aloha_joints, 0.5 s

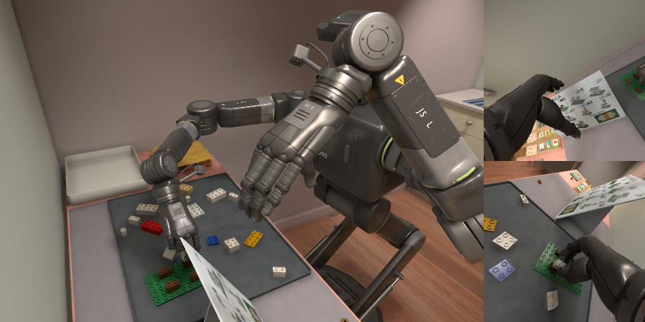R joints 94 24 -92 71 118 -60 -53, 562 -24 62, 0 2 -100, -1 100 2, 10, tips 16 36 124, 24 61 125, 6 60 125, -10 42 56, -22 42 51. L joints 111 42 -51 90 71 -111 38, 525 258 397, 0 0 -100, -100 0 0, 96, tips 15 12 123, 21 -106 124, 4 -106 125, -13 -107 122, -28 -104 102. Torso joints 205. Base. Camera 782 545 656, -48 -73 -48, -84 54 2
[1.932, 0.739, -0.889, 1.567, 1.243, -1.939, 0.659, 1.00, 0.015, 0.012, 0.123, 0.021, -0.106, 0.124, 0.004, -0.106, 0.125, -0.013, -0.107, 0.122, -0.028, -0.104, 0.102, 1.638, 0.422, -1.599, 1.234, 2.051, -1.043, -0.923, 0.10, 0.016, 0.036, 0.124, 0.024, 0.061, 0.125, 0.006, 0.060, 0.125, -0.010, 0.042, 0.056, -0.022, 0.042, 0.051, 0.205, 0.000, 0.000, 0.000]

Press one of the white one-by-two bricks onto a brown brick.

[1.932, 0.739, -0.889, 1.567, 1.243, -1.939, 0.659, 1.00, 0.015, 0.012, 0.123, 0.021, -0.106, 0.124, 0.004, -0.106, 0.125, -0.013, -0.107, 0.122, -0.028, -0.104, 0.102, 1.619, 0.412, -1.591, 1.209, 2.057, -1.055, -0.962, 0.00, 0.018, 0.058, 0.116, 0.022, 0.050, 0.121, 0.006, 0.049, 0.120, -0.010, 0.043, 0.056, -0.021, 0.042, 0.051, 0.205, 0.000, 0.000, 0.000]
